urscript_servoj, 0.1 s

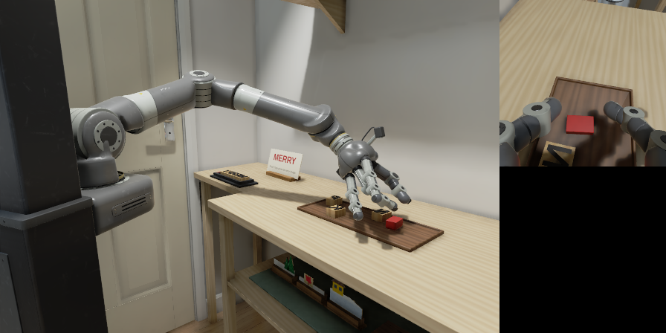R joints 3 72 -74 96 27 33 128, 355 -634 75, -33 -71 -62, -92 40 2, 49, tips 0 -37 176, 30 125 157, 0 35 178, -30 125 157. Torso joints 636. Base. Camera -418 -599 306, 90 40 -20, 40 -92 -2
servoj([0.0477, 1.2561, -1.2884, 1.6693, 0.4721, 0.5712, 2.2288])
rq_move(172)
set_thumb([0.000, -0.037, 0.176])
set_index([0.030, 0.125, 0.157])
set_middle([0.000, 0.035, 0.178])
set_ring([-0.030, 0.125, 0.157])
set_torso([0.636])
set_base([0.000, 0.000, 0.0000])

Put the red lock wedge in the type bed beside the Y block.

servoj([0.0474, 1.2567, -1.2870, 1.6710, 0.4785, 0.5614, 2.2315])
set_middle([0.000, 0.036, 0.178])
set_ring([-0.030, 0.124, 0.157])
set_base([0.000, 0.000, -0.0005])
